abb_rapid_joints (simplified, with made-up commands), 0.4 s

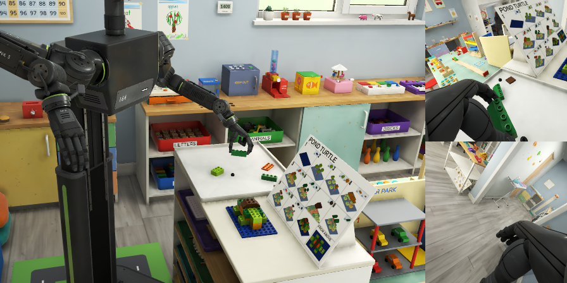R joints 55 139 -60 144 82 -44 47, 276 -441 422, -1 0 -100, 92 -39 0, 81, tips 13 -10 103, 18 89 104, 3 90 105, -11 90 102, -24 88 86. L joints -46 44 24 104 72 -31 7, 320 445 108, 14 -39 -91, -94 -35 1, 58, tips 13 -3 105, 19 -73 105, 5 -73 105, -8 -36 47, -18 -35 43. Torso joints 838. Base. Camera 1008 -1177 910, -41 82 -40, 88 47 5
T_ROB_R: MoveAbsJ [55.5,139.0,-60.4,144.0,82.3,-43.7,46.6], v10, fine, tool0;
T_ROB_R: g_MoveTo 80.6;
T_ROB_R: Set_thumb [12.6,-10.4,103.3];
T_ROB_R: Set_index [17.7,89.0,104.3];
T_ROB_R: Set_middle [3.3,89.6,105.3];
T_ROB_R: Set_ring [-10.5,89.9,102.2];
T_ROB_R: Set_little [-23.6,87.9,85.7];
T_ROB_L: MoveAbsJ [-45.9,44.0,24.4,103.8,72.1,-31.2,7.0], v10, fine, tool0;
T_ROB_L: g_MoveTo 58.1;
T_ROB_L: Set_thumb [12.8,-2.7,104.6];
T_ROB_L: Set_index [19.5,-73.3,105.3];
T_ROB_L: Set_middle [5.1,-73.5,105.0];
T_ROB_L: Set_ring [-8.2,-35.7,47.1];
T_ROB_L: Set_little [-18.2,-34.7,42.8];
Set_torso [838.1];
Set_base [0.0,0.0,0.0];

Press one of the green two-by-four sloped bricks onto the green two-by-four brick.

T_ROB_R: MoveAbsJ [55.5,139.0,-60.3,144.0,82.4,-43.7,46.6], v10, fine, tool0;
T_ROB_R: Set_thumb [12.5,-10.3,103.3];
T_ROB_L: MoveAbsJ [-24.7,33.2,12.6,109.5,36.7,-44.8,34.6], v300, fine, tool0;
T_ROB_L: g_MoveTo 43.1;
T_ROB_L: Set_thumb [15.2,-34.1,99.7];
T_ROB_L: Set_index [19.0,-57.3,103.4];
T_ROB_L: Set_middle [5.3,-59.6,102.5];
T_ROB_L: Set_ring [-8.2,-35.9,46.8];
T_ROB_L: Set_little [-17.9,-34.7,42.8];
